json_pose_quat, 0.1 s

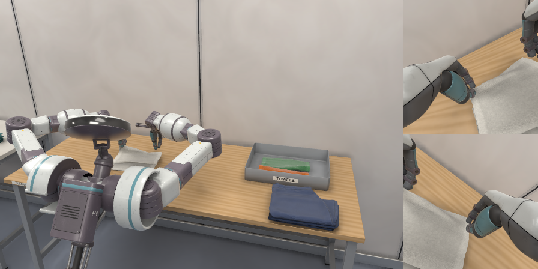R 905 105 877, 2 6 -100, 99 16 3, 1, tips 21 47 153, 30 69 155, 6 69 154. L 870 320 881, 7 -6 -100, -99 -14 -6, 0, tips 23 -49 152, 30 -70 154, 5 -70 154. Base. Camera -904 -743 1799, 88 27 -40, 28 -96 -2
{"right": {"position": [0.905, 0.105, 0.877], "rotation": [0.013, -0.646, -0.763, -0.031], "gripper": 0.001, "thumb": [0.021, 0.047, 0.153], "index": [0.030, 0.069, 0.155], "middle": [0.006, 0.069, 0.154]}, "left": {"position": [0.870, 0.320, 0.881], "rotation": [0.001, 0.752, -0.658, 0.044], "gripper": 0.000, "thumb": [0.023, -0.049, 0.152], "index": [0.030, -0.070, 0.154], "middle": [0.005, -0.070, 0.154]}, "base": [0.000, 0.000, 0.000]}

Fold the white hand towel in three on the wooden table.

{"right": {"position": [0.909, 0.108, 0.873], "rotation": [0.013, -0.632, -0.774, -0.030], "gripper": 0.006, "thumb": [0.022, 0.045, 0.153], "index": [0.030, 0.072, 0.155], "middle": [0.006, 0.071, 0.154]}, "left": {"position": [0.870, 0.320, 0.879], "rotation": [0.005, 0.755, -0.654, 0.044], "thumb": [0.022, -0.057, 0.149], "index": [0.030, -0.062, 0.151], "middle": [0.006, -0.066, 0.152]}}
